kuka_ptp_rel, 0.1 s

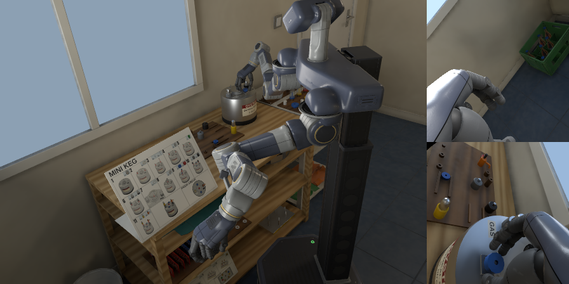R joints 87 61 2 51 39 -115 -86, 209 -690 204, 0 0 -100, 97 26 0, 32, tips 15 23 125, 24 70 125, 6 71 125, -10 40 66, -21 39 59. L joints 3 73 69 97 -39 -99 -64, 445 501 258, 0 0 -100, -95 -33 0, 45, tips 15 -17 124, 24 -76 126, 7 -77 125, -10 -40 66, -21 -39 60. Torso joints 602. Base. Camera 406 1125 979, 1 -85 -52, -100 4 -8

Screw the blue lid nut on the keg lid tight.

R: PTP_REL {A1 -0.08, A2 -0.24, A3 0.17, A4 0.52, A5 -0.19, A6 0.22, A7 0.79}
R: GRIP(22.1)
L: GRIP(44.4)
